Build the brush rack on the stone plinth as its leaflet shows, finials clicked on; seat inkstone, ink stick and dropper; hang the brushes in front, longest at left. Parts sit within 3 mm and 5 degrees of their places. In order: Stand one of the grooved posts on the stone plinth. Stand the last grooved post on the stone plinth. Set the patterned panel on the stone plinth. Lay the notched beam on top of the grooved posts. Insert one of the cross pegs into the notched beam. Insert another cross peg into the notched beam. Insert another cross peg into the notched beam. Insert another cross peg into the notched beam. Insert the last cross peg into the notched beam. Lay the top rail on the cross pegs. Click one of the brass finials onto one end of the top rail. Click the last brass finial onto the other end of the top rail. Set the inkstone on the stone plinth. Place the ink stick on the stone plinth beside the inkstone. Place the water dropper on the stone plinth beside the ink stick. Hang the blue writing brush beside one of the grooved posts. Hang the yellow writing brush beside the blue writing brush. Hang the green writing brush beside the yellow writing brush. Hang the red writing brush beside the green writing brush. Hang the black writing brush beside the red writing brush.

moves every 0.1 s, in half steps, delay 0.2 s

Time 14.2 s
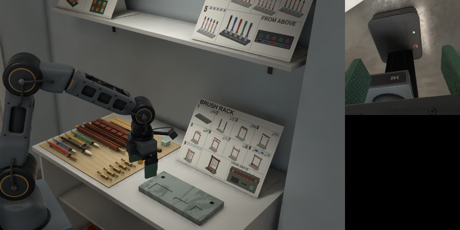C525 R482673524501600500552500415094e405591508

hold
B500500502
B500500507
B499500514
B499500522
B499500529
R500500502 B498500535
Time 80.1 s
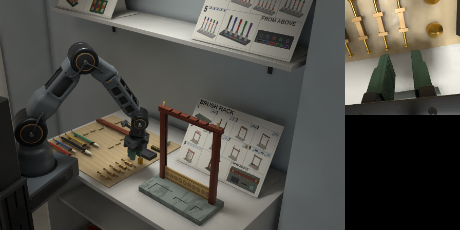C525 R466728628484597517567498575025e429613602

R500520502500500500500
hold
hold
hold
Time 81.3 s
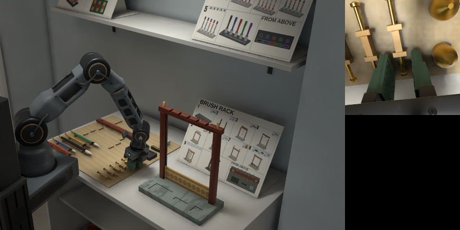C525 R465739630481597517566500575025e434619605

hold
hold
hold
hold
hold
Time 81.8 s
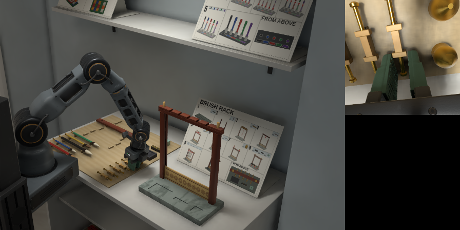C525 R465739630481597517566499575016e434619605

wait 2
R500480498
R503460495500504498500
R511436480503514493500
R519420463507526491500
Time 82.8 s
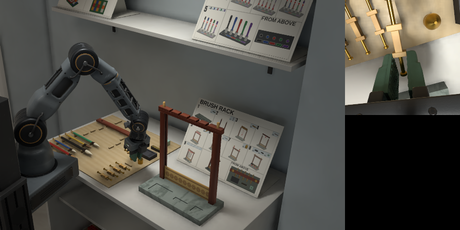C525 R469722622491597524577492563015e424607596

R525418440506536485500
R525420438506536485500
R525422438506534485500
R527424437506534483500
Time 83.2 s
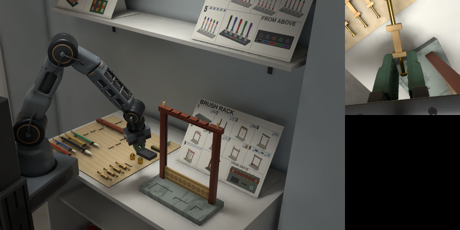C525 R474703610509596528590480540015e410597587

R531426437504536483500
R533426434504536483500
R536424432504534483500
R540424431504536483500
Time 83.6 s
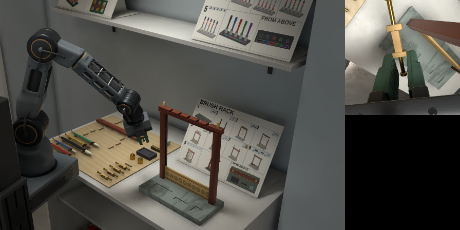C525 R479687596528592527594468514015e397592582

R545424433504536485500
R551424434504536485500
R557426437506536485500
R566430442508538487500
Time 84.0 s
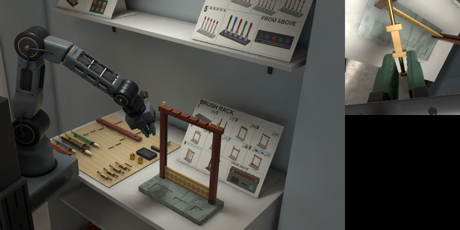C525 R489668580546586520589456486015e389590580

R578438450511536490500
R589446459511536492500
R601460471515536494500
R607476484518534497500
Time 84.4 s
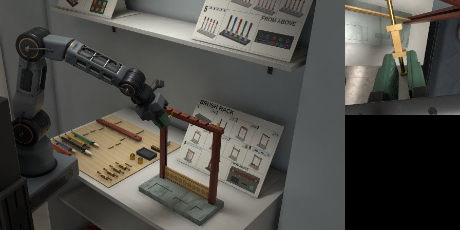C525 R503654568557581511577451460015e397592578

R605498497518528501500
R596514504517524504500
R562528507510516502500
R525532504
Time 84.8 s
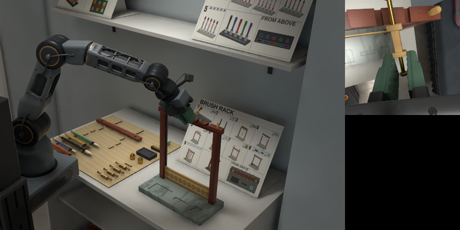C525 R523650564560580507566456440015e411597576

R505520503
R500508502
R500504502500500500500
hold
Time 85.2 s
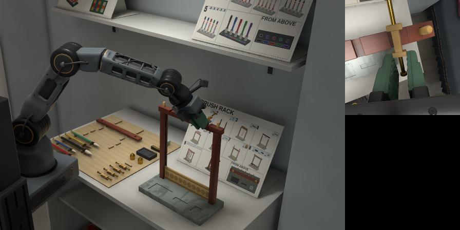C525 R531655565560580507562459433015e419602575

hold
R500504500
R500510500
R500512500
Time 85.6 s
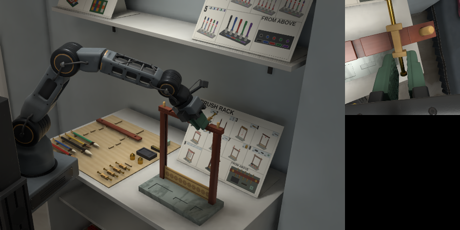C525 R531655565560580507562459433015e419602575

R500510500
R501506504501500504500
R499502506504498512500
R501500506505496521500
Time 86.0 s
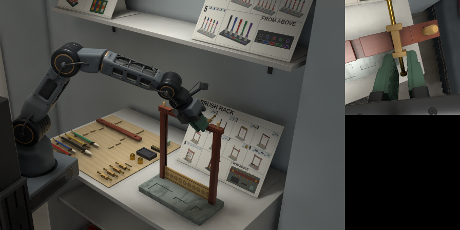C525 R531657565560580507562460433015e419602575

R500502502507494531500
R500504500510496537500
R500504498510496539500
R500504498510498537500
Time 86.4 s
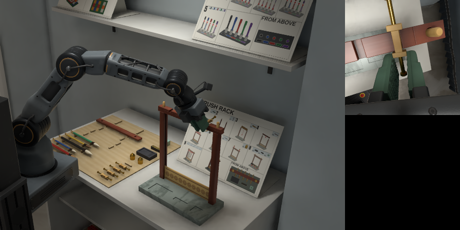C525 R531658566547588511569472433015e425606574

R498504498509498535500
R498504500505498521500
hold
hold
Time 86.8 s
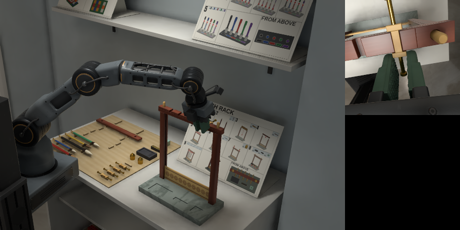C525 R531659565519596519575498434015e439620571

hold
R500500500
R500500500500500500510
hold
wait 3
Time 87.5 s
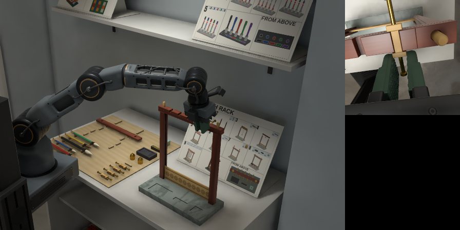C525 R531658565518596519575499434015e439621571

hold
hold
hold
R494486503500500498500
R487472506501496494500
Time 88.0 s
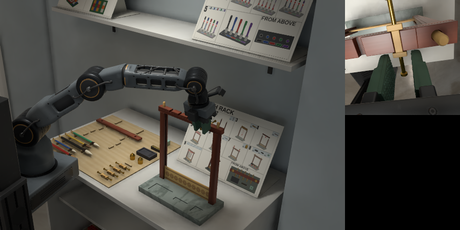C525 R531659565518596519575499434025e439621571

R463476512502488490500
R440492517500480486500
R425516525496472488500
R420538530493466493500
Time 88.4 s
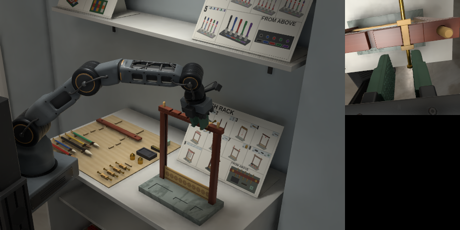C525 R525655567522595521579496438025e429609572

R424556532491464497500
R430560535490464499500
R435562538490464501500
R439562541490464503500
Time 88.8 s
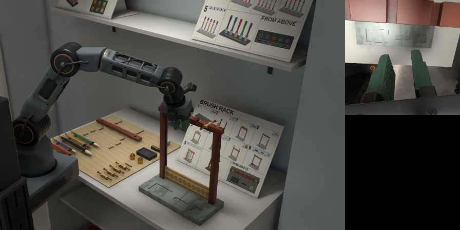C525 R509663574522595522591488460025e416599576

R440564543490464503500
R442562545490464503500
R442562547492464503500
R444562547492464503500
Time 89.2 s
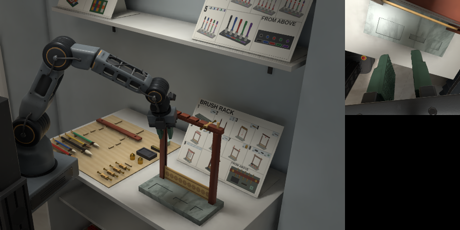C525 R496677583515597519598487486025e411597580

R443562549492464501500
R443562551492464501500
R445560551494464501500
R445562551494462503500
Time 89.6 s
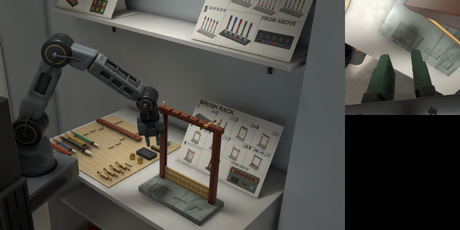C525 R486689592510598517599488510025e409596582

R445562551494462503500
R447562550496464503500
R451564552496464503500
R453566553497464505500
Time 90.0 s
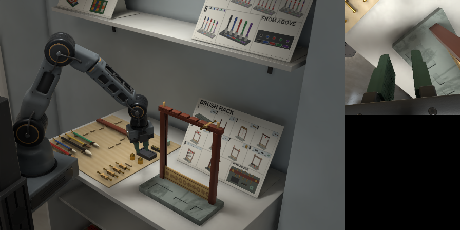C525 R474702603504599514592491538025e410597587

R458568555497464507500
R462572554497464509500
R471576547499470508500
R480576539499476506500
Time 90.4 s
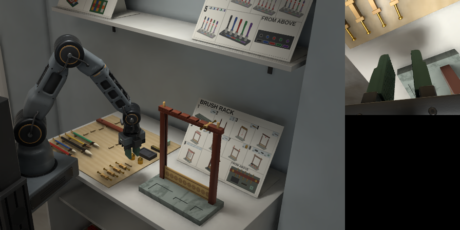C525 R464717614497599512579495561025e416601594

R489562524499486504500
R496544511500494502500
R500522502
hold
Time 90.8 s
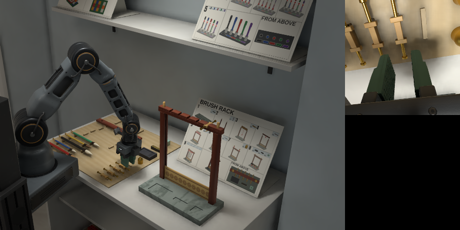C525 R460732623490599509567500574025e426610602

R500500500500500500500
hold
hold
R500506500
R500514500
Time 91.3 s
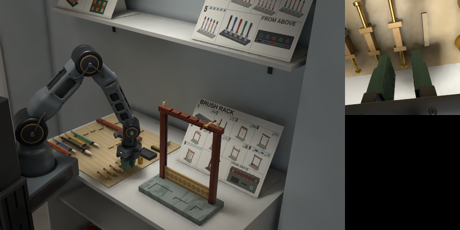C525 R460735623490599509566500575025e428612603

R500518500
R500516500
R500510500
R500504500
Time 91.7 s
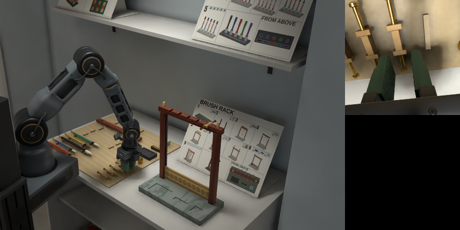C525 R460738623490599509566500575025e429614604

hold
R500500500500500500475
hold
hold
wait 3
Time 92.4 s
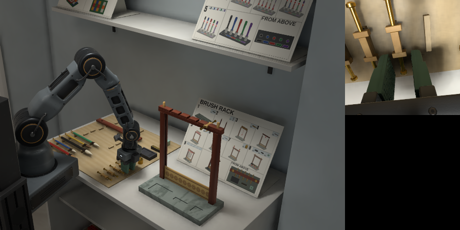C525 R460739623490599509566500575020e430614604

hold
hold
R500482500
R503462495502502498500
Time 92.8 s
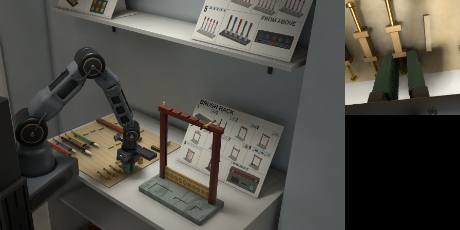C525 R460739623490599509566500575015e430614604

R513438480503512491500
R525422464504522487500
R531412453506530485500
R535410448508534483500
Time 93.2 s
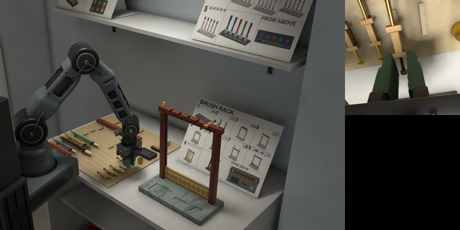C525 R462729620495599511570496571015e425609601

R534410444508534485500
R534410442506534485500
R534412442506536487500
R534412442508536487500
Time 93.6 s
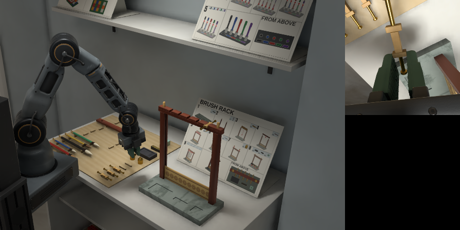C525 R469710609510598516584483551015e412598590

R536412440508536489500
R534414440508534489500
R534416442508534489500
R536416444510536488500
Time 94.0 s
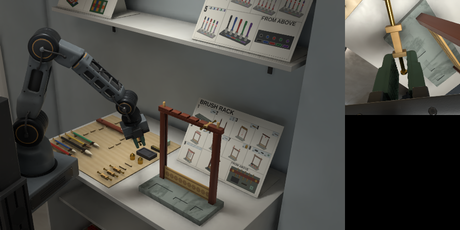C525 R476691596523596518593473526015e398592583

R540418445510536488500
R543422447510536488500
R545424451511536490500
R548430456511536490500
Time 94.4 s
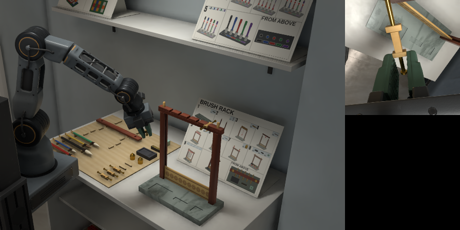C525 R483673584536592517593463499015e390590581

R553436462509536491500
R558442467508536489500
R567452472511536490500
R574458479511536490500
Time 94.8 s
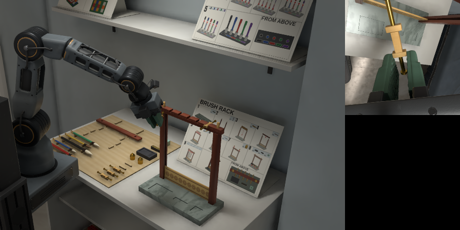C525 R495657574548587512585458469015e391590580

R581472488511536492500
R585482498509536495500
R582498506506534501500
R572510510505532503500
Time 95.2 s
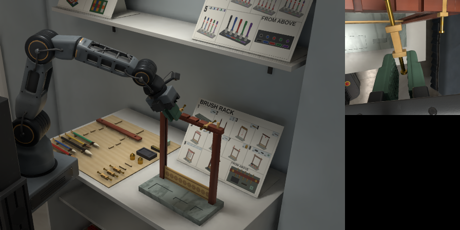C525 R510650571554584506573457447015e399592579

R548524507502522502500
R521530503500510500500
R504520501500502500500
hold
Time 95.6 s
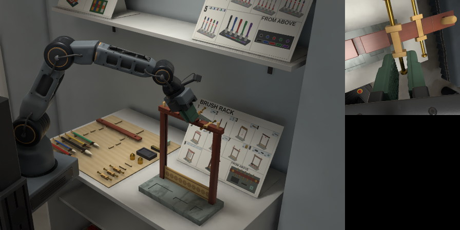C525 R523654572553585497561459432015e413598579

hold
hold
R498502500
R500508500
R500510500
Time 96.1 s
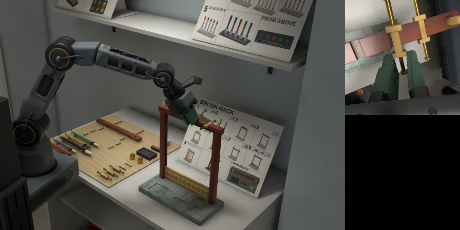C525 R523655572553585498562460432015e414598579

R500512500
R500508502500500502500
R501504506503498506500
R501500506505496518500
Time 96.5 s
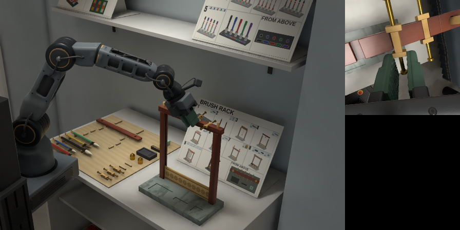C525 R523657572552585498562460432015e414599579

R500500502506496529500
R500502500507496535500
R500504500510496537500
R500504498510496539500
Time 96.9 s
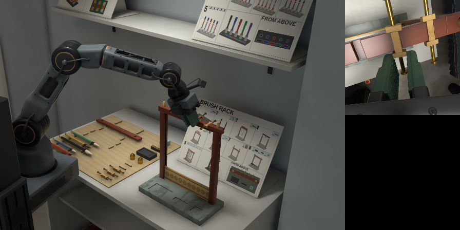C525 R523657573539592502569472433015e419601579

R499506496510498539500
R500504498508500527500
R498502500504500512500
hold
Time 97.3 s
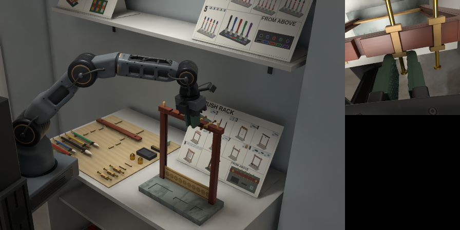C525 R523658572513599509574497433015e431611577

hold
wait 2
R500500500500500500510
hold
hold
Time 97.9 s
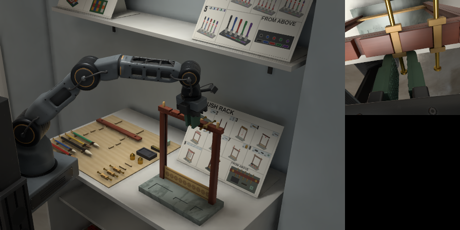C525 R523658572510599510574499433015e434613576

hold
hold
R500500500
hold
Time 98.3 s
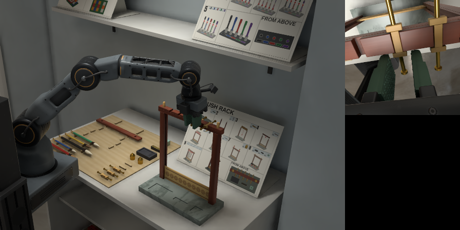C525 R523658572510599510574499433025e434614576

hold
R494484503500498498500
R483472507500492498500
R458476514502482498500
R434494522502470500500
R425514527498464500500
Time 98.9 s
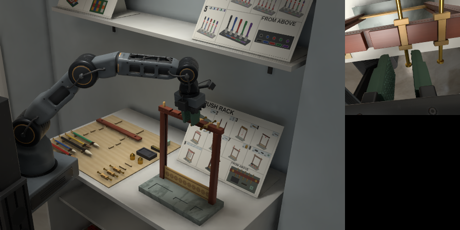C525 R520655573511599511577498436025e432612576

R425532529494462503500
R430546533494462503500
R431552537494460503500
R431558539494460503500
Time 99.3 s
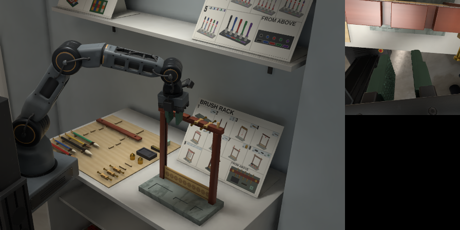C525 R505659579507599511591498458025e419601579

R431562541494462501500
R431566543496462501500
R432568544496462501500
R436572544496460499500
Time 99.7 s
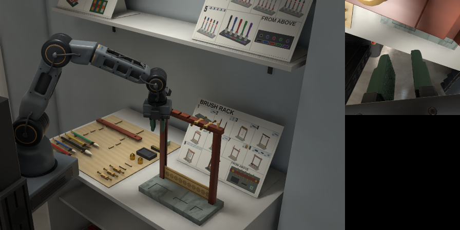C525 R490672588504600509599497486025e410596582

R438574544496460499500
R440574543498462498500
R444574543498462498500
R445576540496462499500
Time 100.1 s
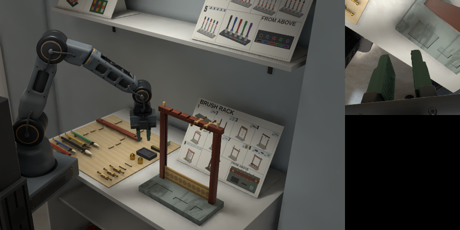C525 R477688597502600506599497516025e404594585

R447578538496462499500
R451578538496460499500
R457578537496460499500
R459580536496462501500
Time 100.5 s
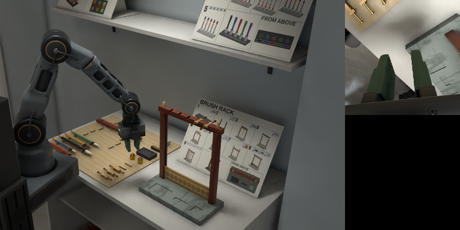C525 R464706607502600504588496546025e407596590

R463580534496462501500
R466582529496466501500
R474580526498472502500
R482566517498482502500
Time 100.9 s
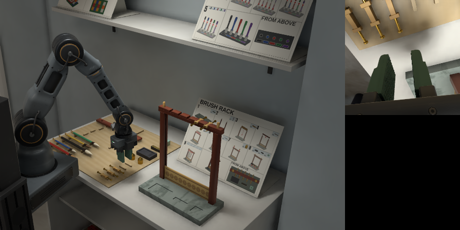C525 R457722614501600501574498567025e413600596

R493544507500492500500
R498522500
hold
hold
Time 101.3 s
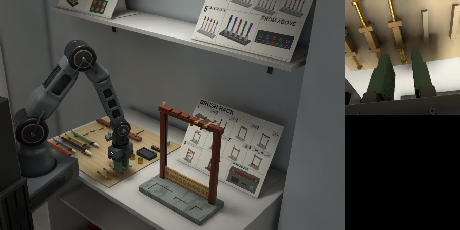C525 R454734617500600500566500575025e422607603

hold
R500508500
R500516500
R500518502
R502514502
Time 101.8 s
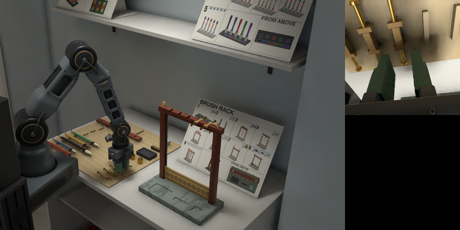C525 R454735617501600500566499575025e423608603

R500510500
hold
hold
R500498500500500500475
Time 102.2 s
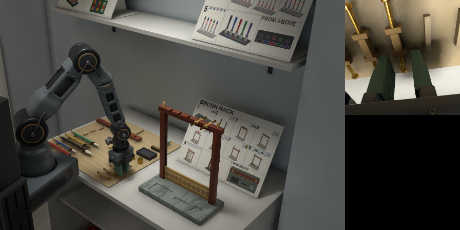C525 R454738617500600500566499575025e426610604

hold
hold
hold
hold
hold
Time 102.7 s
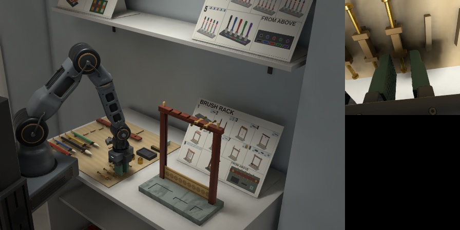C525 R454738617500600500566500575016e425610604

hold
hold
R500484500
R504464497500504498500
R510444488503514493500
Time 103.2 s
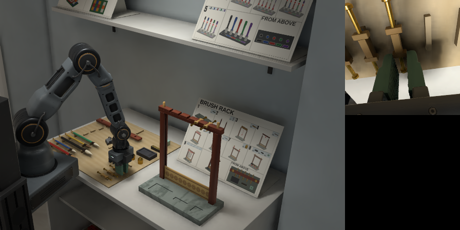C525 R454738617500600500566500575015e425610604

R519432479506524489500
R524426472510532488500
R526426470510534488500
R528426468508534487500
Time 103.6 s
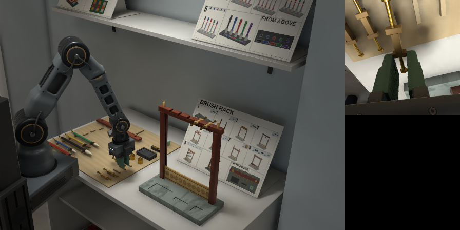C525 R457725614507600503575493566015e418603599

R529426465508534487500
R531426463508534489500
R533424461510536488500
R534424459508536487500
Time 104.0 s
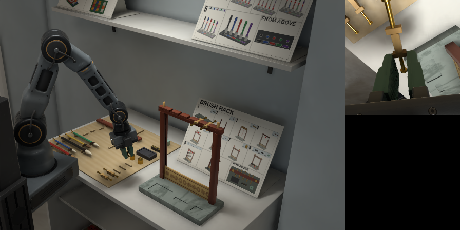C525 R464707605519598508589480541015e402594588

R536422454508536487500
R538420454508534489500
R540418454508534489500
R540418454508536489500
